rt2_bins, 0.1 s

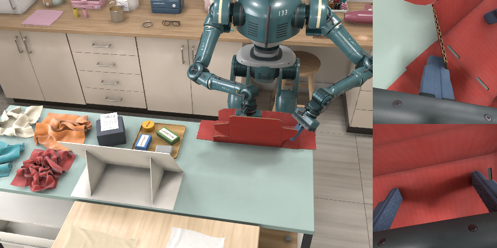R 513 -47 17, 25 1 -97, 3 -100 0, 100. L 518 143 40, 35 -47 -81, -81 -59 0, 0. Base. Camera 1845 23 1273, -73 -19 -66, -19 98 -6

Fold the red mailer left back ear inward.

0 128 128 128 128 128 128 23 124 121 129 129 129 146 255 128 128 128
